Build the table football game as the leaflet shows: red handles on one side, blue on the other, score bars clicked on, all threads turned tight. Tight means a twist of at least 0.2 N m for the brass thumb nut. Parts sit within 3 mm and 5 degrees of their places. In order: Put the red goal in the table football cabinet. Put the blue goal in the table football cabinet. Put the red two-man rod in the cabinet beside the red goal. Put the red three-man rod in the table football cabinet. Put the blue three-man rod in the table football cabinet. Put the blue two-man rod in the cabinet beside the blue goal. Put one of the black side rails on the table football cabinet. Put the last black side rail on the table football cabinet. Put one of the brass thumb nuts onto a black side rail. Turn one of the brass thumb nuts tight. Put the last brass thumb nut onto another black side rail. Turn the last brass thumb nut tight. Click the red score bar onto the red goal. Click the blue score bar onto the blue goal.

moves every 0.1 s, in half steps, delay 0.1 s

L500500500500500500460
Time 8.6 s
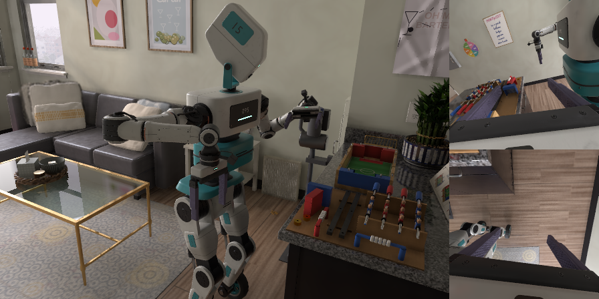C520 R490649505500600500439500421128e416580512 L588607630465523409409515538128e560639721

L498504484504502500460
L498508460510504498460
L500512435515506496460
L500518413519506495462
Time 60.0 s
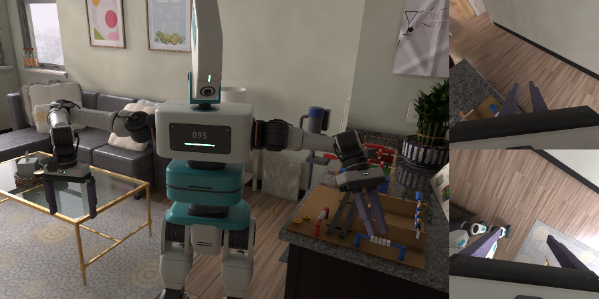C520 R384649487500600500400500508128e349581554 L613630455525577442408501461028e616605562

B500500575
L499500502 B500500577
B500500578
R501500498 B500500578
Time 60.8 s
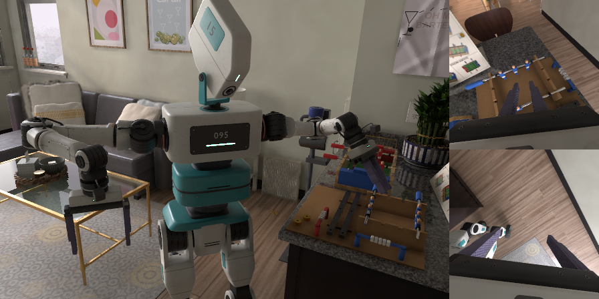C520 R424649447500600500407500462128e363581490 L642630523549577459436501424028e597605619

B500500558
R497500501 B500500551
B500500544
L501500498 B500500535
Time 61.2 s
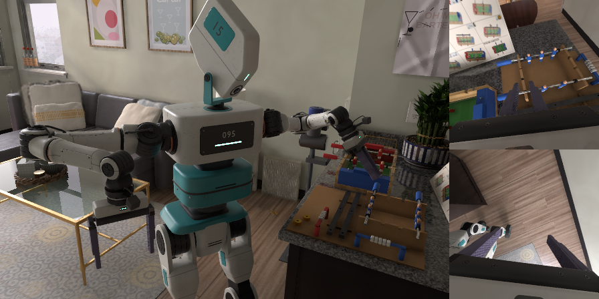C520 R442649439500600500415500448128e374581471 L645630549555577468449501414028e584605636

B500500526
R500500500 B500500517
R497500501 L499500497
hold
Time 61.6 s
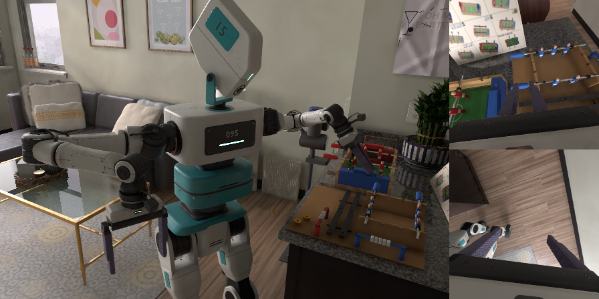C520 R448649436500600500418500443128e379581465 L645630557557577471454501411028e580605642

R500500500
hold
L500500500500502500500
hold
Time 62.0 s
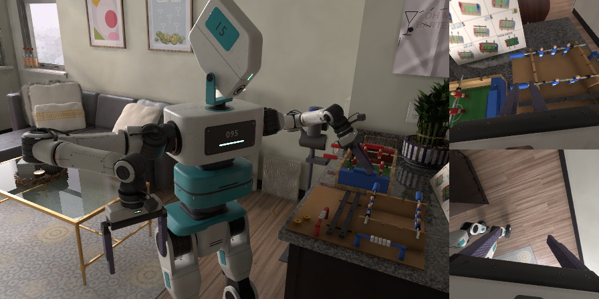C520 R448649436500600500418500443128e379580466 L645630557557577471453501412028e580605641

hold
L510500487499486502506
L523498473501468503500
L533496460503456503500
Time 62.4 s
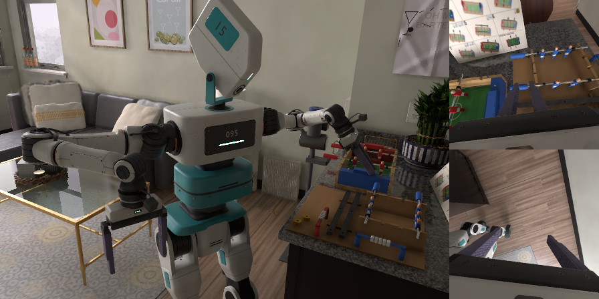C520 R448649437500600500418500443128e379580466 L647630554559578477464500407034e588601637

L538496453500448504500
L539496449500442504500
L537498448500440504500
L535500448498442504500
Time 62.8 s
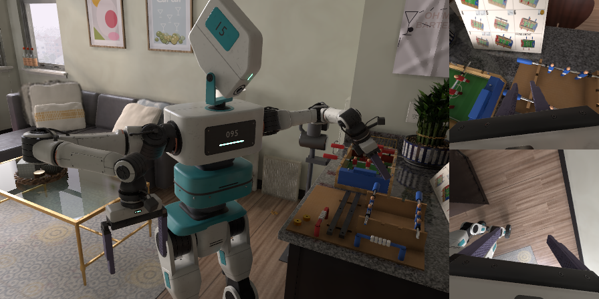C520 R448649436500600500418500443128e379580466 L656630543559580504506501400034e610587614

L535502448498442504500
L534504447498442504500e539458373
L535506443497442503500
L535506443497442503500
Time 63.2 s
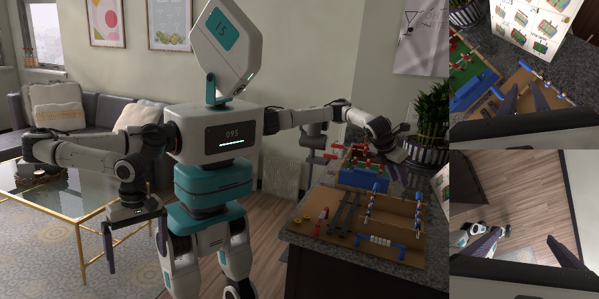C520 R448649436500600500418500443128e379580466 L664630531549582528550500413034e620578586

L533510444497442503500
L529512447496446500500
L527514453496452500500
L523518462496462500500
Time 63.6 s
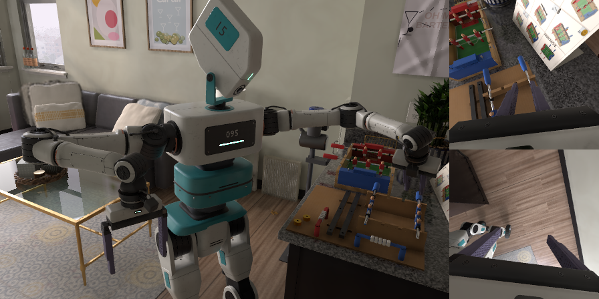C520 R448649436500600500418500443128e379580466 L670633519531584544581501442034e619578558

L516524472496474500500
L512522483498486499500
L505518493
L503510499
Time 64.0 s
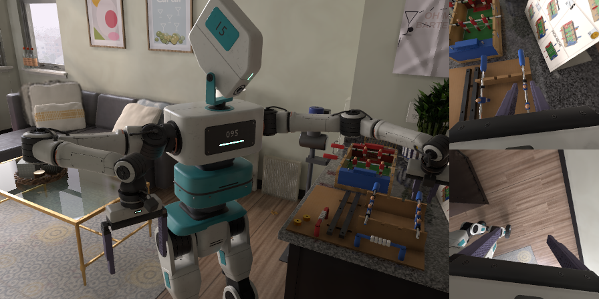C520 R448649436500600500418500443128e379580466 L672637515524585547589501453034e616580547

hold
hold
hold
L503518503
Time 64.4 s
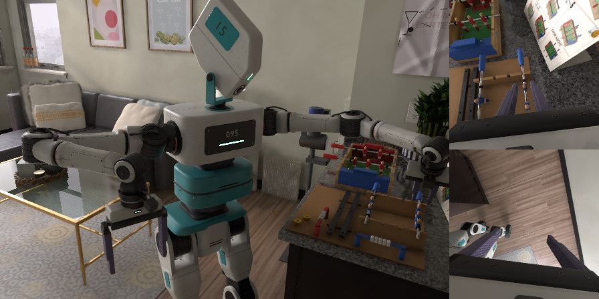C520 R448649436500600500418500443128e379580466 L672638515525585547588500453034e616581547

L505536509498500499500
L506544511
L505544509
L504538506
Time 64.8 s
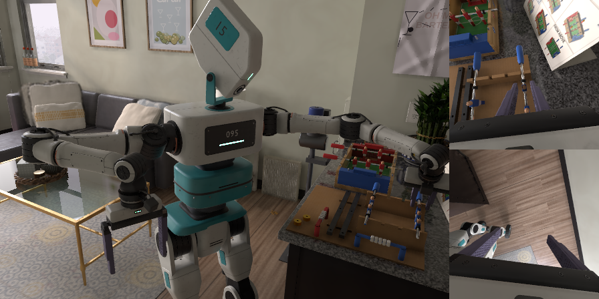C520 R448649436500600500418500443128e379580466 L674647517525585546588500453034e617585550

L502528505
L501514503
hold
hold
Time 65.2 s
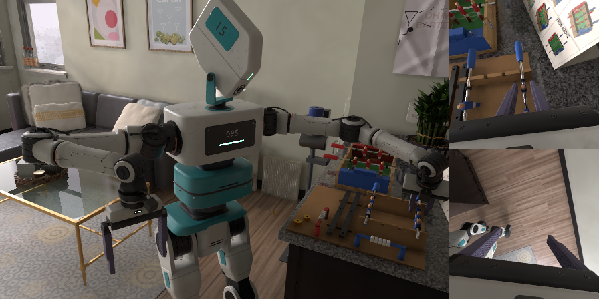C520 R448649436500600500418500443128e379580466 L674651518525585546588499453034e617587550

L500500500500500500466
hold
hold
hold
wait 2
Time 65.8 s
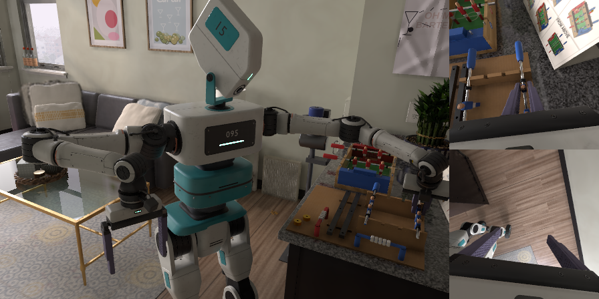C520 R448649436500600500418500443128e379580466 L674651518525585546588500453012e617587550

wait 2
L500494500
L500470500
L500442500
L498416499
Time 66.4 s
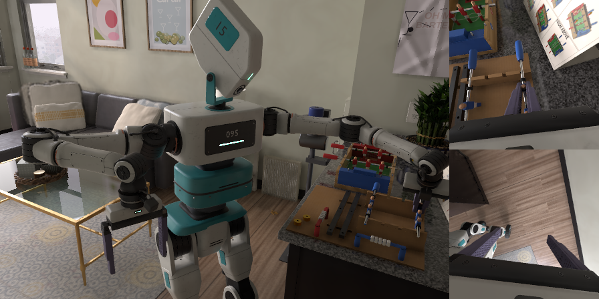C520 R448649436500600500418500443128e379580466 L674647518525585546588499453012e617584550

L499404506500502500500
L507418534500512500500
L513444566502524501500
L517470588501532503500
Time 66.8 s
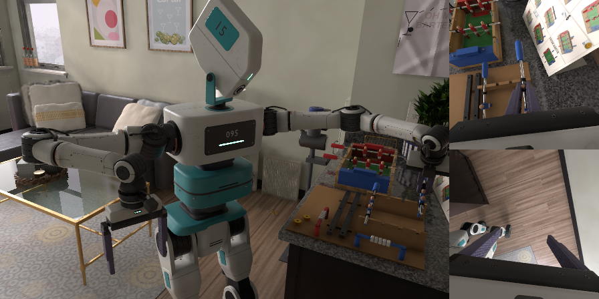C520 R448649436500600500418500443128e379580466 L675628523529585544585499447012e619576562

L519484593499536502500
L517490592500536500500
L515492593502534501500
L515492591502534501500
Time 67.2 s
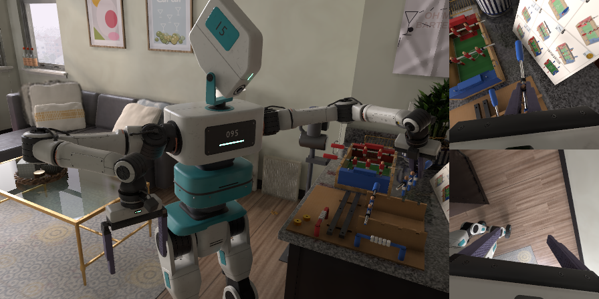C520 R448649436500600500418500443128e379580466 L679624544540585534567499425012e619578590

L517492592502536501500
L517492592500536500500
L515494591500534500500
L515494591502534501500
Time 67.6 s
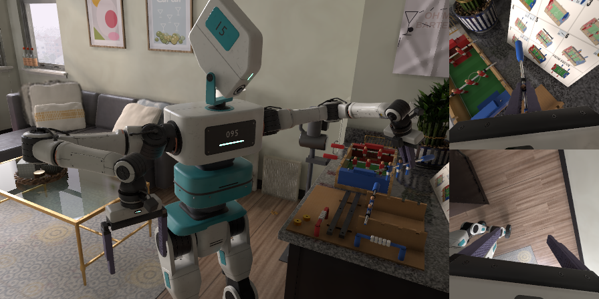C520 R448649436500600500418500443128e379580466 L683623564548585522543499410012e611586614

L515494591502536501500
L515496591500536500500e449548563
L513496591500536500500e452550551
L513498591502536501500e453542543
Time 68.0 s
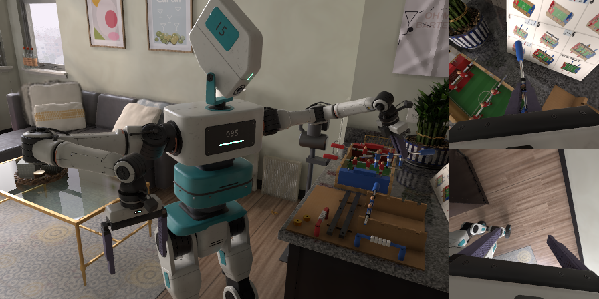C520 R448649436500600500418500443128e379580466 L685622582552585510520499402012e602593625

L513498591503536499500e460534533
L513498591501536498500
L513500591500536500500
L513500592502536501500
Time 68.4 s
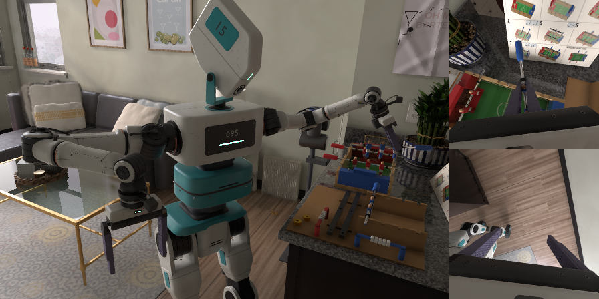C520 R448649436500600500418500443128e379580466 L689622605552585493488499401012e592602634

L512502590503536499500
L510510589501534498500e505498498
L510524583501532498500e512496492
L508550553503522499500e501504498
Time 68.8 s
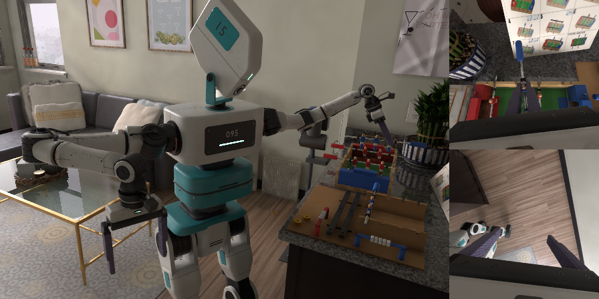C520 R448649436500600500418500443128e379580466 L691623625548585478462498408012e593601633

L503570523503510499500e489518506
L501566507
L499550502
L498530499
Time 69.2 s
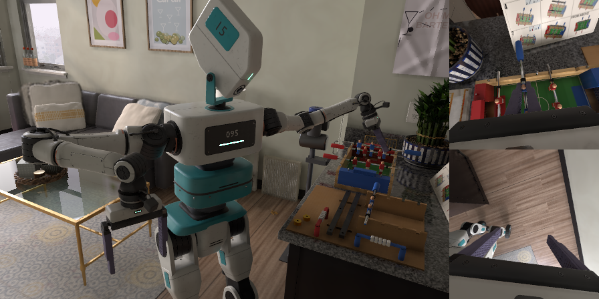C520 R448649436500600500418500443128e379580466 L692637631547585476455500411012e590605635

L500516500
L501506498
hold
hold
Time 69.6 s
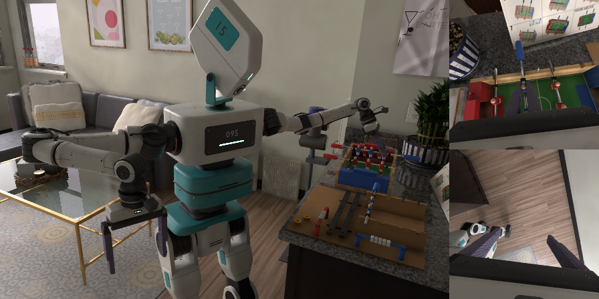C520 R448649436500600500418500443128e379580466 L692641631547585476455500411012e589606635

hold
L498508499502500501500
L499520497
L499522497
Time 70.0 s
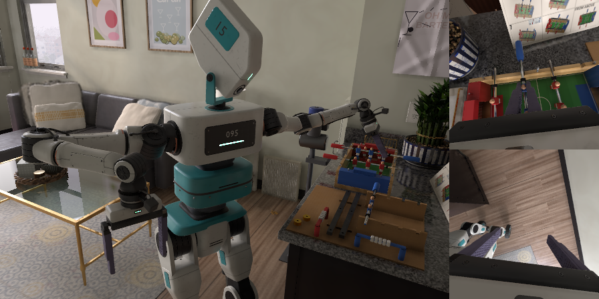C520 R448649436500600500418500443128e379580466 L692642630547585477455500411012e589606635

L498518499
L499516502
L500518500
L500516500
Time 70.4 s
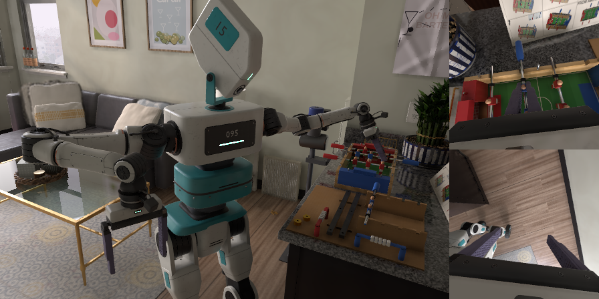C520 R448649436500600500418500443128e379580466 L692647630547585477455500411012e588608635

L500510500e500512496
L500506500501500498500e501510498
hold
hold
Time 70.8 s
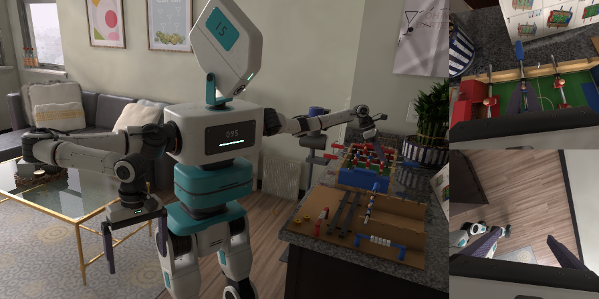C520 R448649436500600500418500443128e379580466 L692648630548585477455501411012e588609635

L498502499499500502516
hold
hold
hold
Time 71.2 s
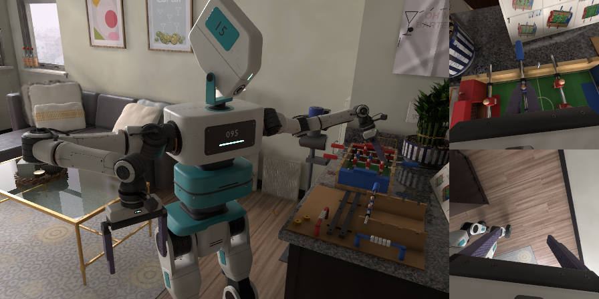C520 R448649436500600500418500443128e379580466 L692648630547585476455501411012e588609635

hold
hold
L500494500
L500472500
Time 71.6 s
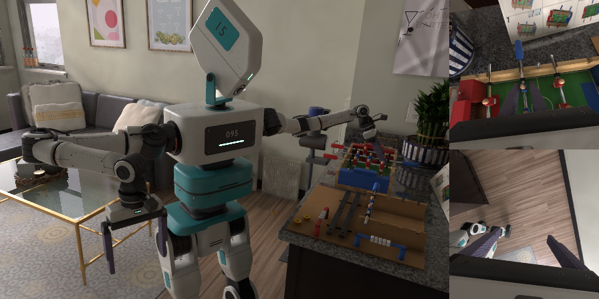C520 R448649436500600500418500443128e379580466 L692649630547585476455500411028e588609635

L498448499
L488428493502496501500
L477420482501488503506e498490504
L470444459502478505500e489506504
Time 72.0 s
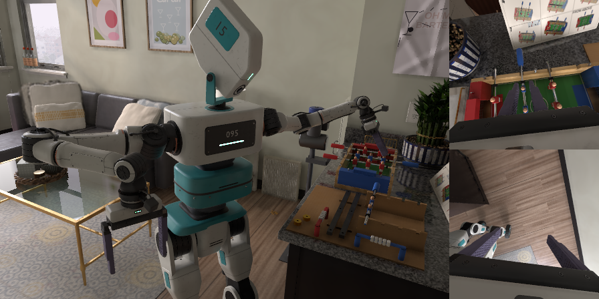C520 R448649436500600500418500443128e379580466 L690636629547585478457501410028e588606636

L465476435502470505500
L461494424501466507500
L459498422501466509500
L459500422501466509500e511494494
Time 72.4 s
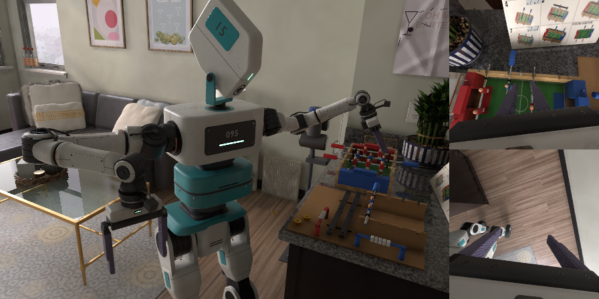C520 R448649436500600500418500443128e379580466 L682630615547588491479501402034e586607638

L460502420501466509500e521494487
L459502422498466510500e526486485
L459500422498466510500e532478481
L458502421498466510500e540474473
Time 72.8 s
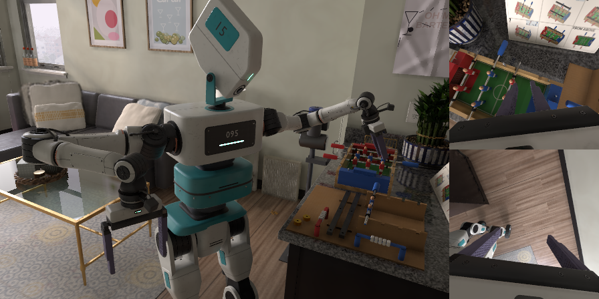C520 R448649436500600500418500443128e379580466 L672630595542591504509501400034e591603634

L458502421497466507500
L459502422497466507500
L459502422496466509500
L458504419496466509500
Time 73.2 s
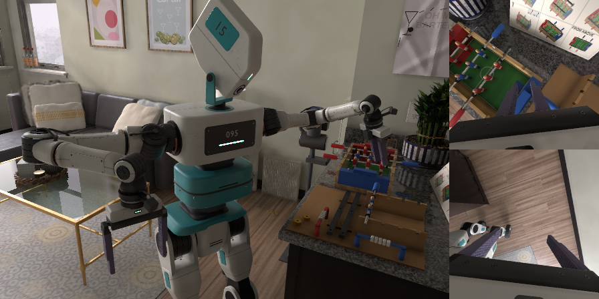C520 R448649436500600500418500443128e379580466 L664630580536593512532500405034e598598629

L458506419497466507500
L458506421495466507500
L458506421492466508500
L458506421494464508500
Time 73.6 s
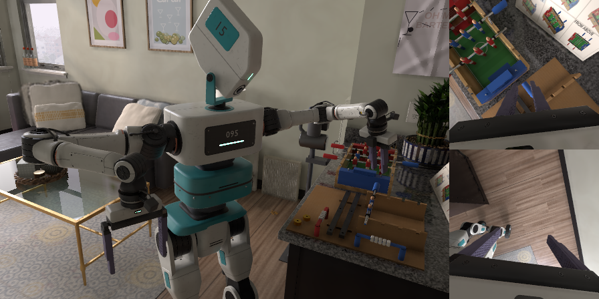C520 R448649436500600500418500443128e379580466 L654632562527595518555500417034e608589618

L458506419495464507500
L457508417493466506500e526466439
L457508418491466505500e521468440
L460508420491466505500e518472438
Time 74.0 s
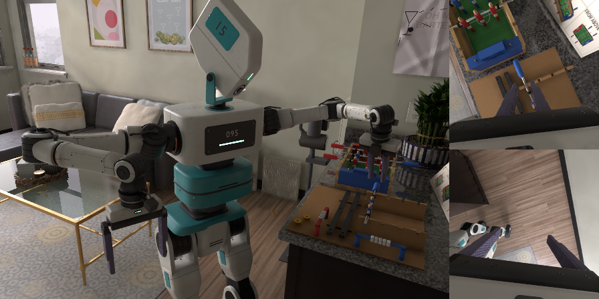C520 R448649436500600500418500443128e379580466 L643633541516597520578500437034e616579601

L464514426494470504500e514478441
L473518445495478502500
L482524466497486503500
L491520485
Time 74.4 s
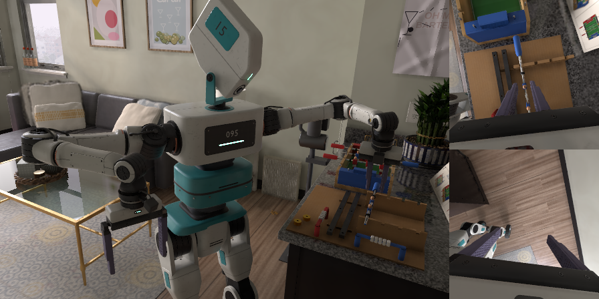C520 R448649436500600500418500443128e379580466 L637637529510598519588500452034e619576590

L498514495497498501500
hold
hold
L500500500
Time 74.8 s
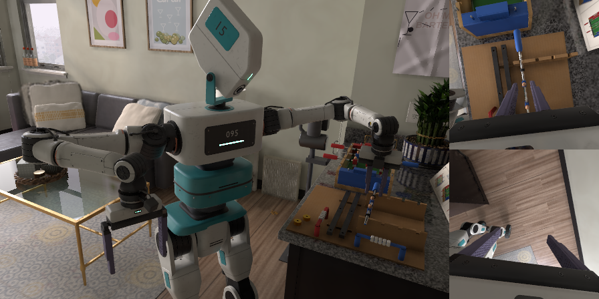C520 R448649436500600500418500443128e379580466 L637639528510598518588500453034e619577590

hold
L500502500
L501518503
L500534504
L500544504
L501546503
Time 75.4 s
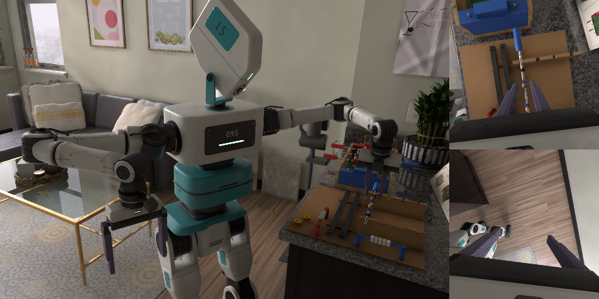C520 R448649436500600500418500443128e379580466 L637644529509598518588500453034e619579591

L501536503498500499500
L501526503498500499466
hold
L500504500
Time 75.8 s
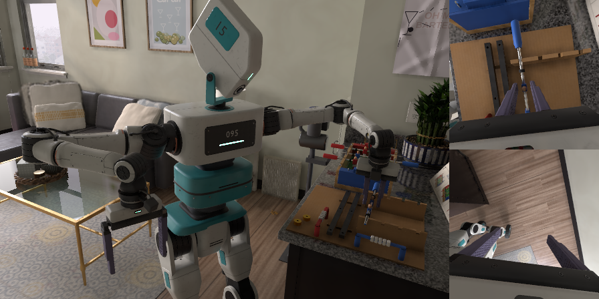C520 R448649436500600500418500443128e379580466 L637652529510598518588500453034e619581592

hold
hold
hold
L500496500
L500470500
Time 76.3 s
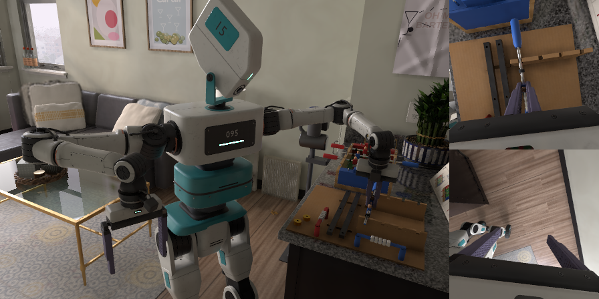C520 R448649436500600500418500443128e379580466 L637652529510598518588500453012e619581592

L500440500
L500414500
L502402505501504498500e496470500
L516416533503524499500
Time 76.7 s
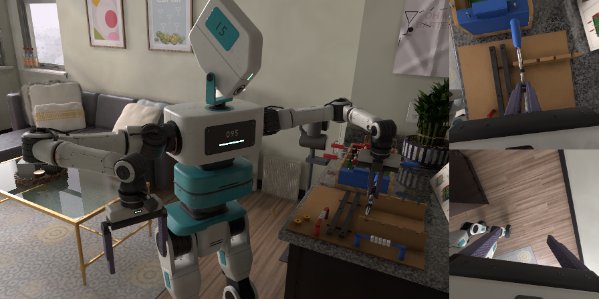C520 R448649436500600500418500443128e379580466 L637640530510598517588499453012e619578592

L530442567502546501500
L540466589499558502500
L543478597502564501500
L543484597503568499500
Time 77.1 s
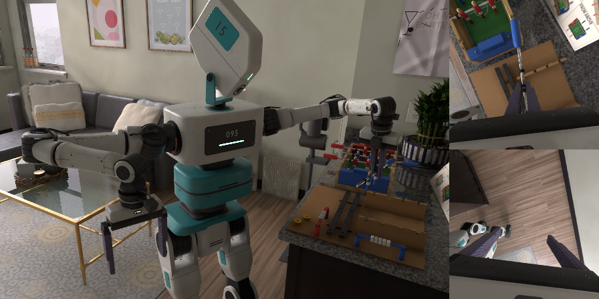C520 R448649437500600500418500443128e379580466 L644625545515598512565499424012e613582608

L544488595503568499500
L543492597503566499500
L543494597501568498500
L543496597501568498500e461548544
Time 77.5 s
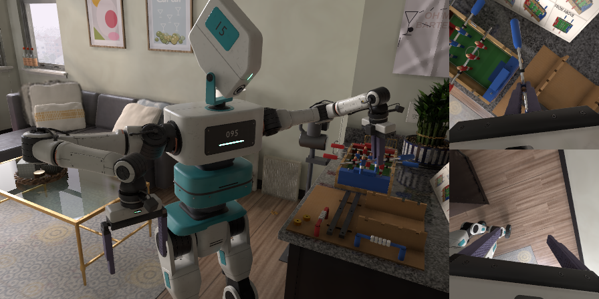C520 R448649436500600500418500443128e379580466 L654623567520598503519499402012e604592623

L542500596503568499500e465534537
L539508593503566499500e465514535
L536520585503560499500e465498535
L526546557501540498500e466490533
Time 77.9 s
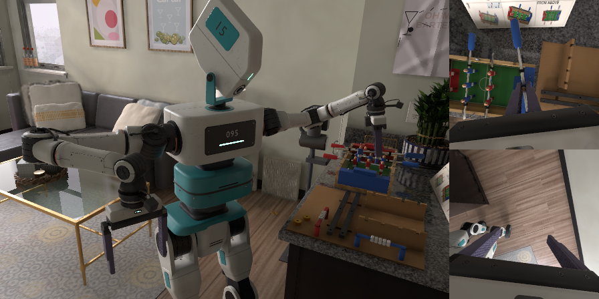C520 R448649436500600500418500443128e379580466 L662624585519598494473499404012e598597629

L513570525501520498500
L505568509
L500554500501502498500
L499534497
